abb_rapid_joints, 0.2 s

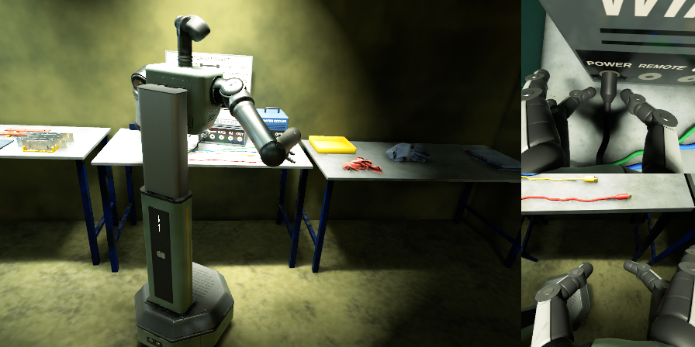R joints -51 45 38 132 -51 -8 139, 376 -344 1003, 60 41 -69, 57 -82 1, 43, tips 0 -31 144, 23 101 131, 0 30 146, -23 100 131. L joints 22 30 -29 88 -7 -67 146, 688 318 929, 61 27 -74, 33 -94 -7, 34, tips 0 27 144, 23 -84 142, 0 -25 146, -23 -84 142. Torso joints 865. Base. Camera -1227 -899 1669, 85 34 -41, 40 -92 7
T_ROB_R: MoveAbsJ [-50.8,44.8,38.3,131.8,-51.2,-7.8,139.2], vmax, fine, tool0;
T_ROB_R: g_MoveTo 42.9;
T_ROB_R: Set_thumb [0.0,-31.0,144.5];
T_ROB_R: Set_index [23.0,101.0,130.7];
T_ROB_R: Set_middle [0.0,29.6,146.1];
T_ROB_R: Set_ring [-23.0,100.2,131.3];
T_ROB_L: MoveAbsJ [22.3,29.7,-29.5,88.4,-7.5,-67.4,145.8], vmax, fine, tool0;
T_ROB_L: g_MoveTo 33.9;
T_ROB_L: Set_thumb [0.0,26.8,144.4];
T_ROB_L: Set_index [23.0,-83.7,142.4];
T_ROB_L: Set_middle [0.0,-24.9,146.3];
T_ROB_L: Set_ring [-23.0,-83.7,142.4];
Set_torso [865.3];
Set_base [0.0,0.0,0.0];

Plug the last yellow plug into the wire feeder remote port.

T_ROB_R: g_MoveTo 43.1;
T_ROB_R: Set_thumb [0.0,-31.1,144.4];
T_ROB_R: Set_index [23.0,103.2,128.5];
T_ROB_R: Set_ring [-23.0,103.4,128.2];
T_ROB_L: MoveAbsJ [20.5,28.7,-25.9,93.5,-11.5,-69.6,143.6], vmax, fine, tool0;
T_ROB_L: g_MoveTo 43.7;
T_ROB_L: Set_thumb [0.0,30.8,144.4];
T_ROB_L: Set_index [23.0,-96.7,133.4];
T_ROB_L: Set_middle [0.0,-30.2,146.1];
T_ROB_L: Set_ring [-23.0,-96.7,133.4];
Set_base [0.3,0.1,0.0];
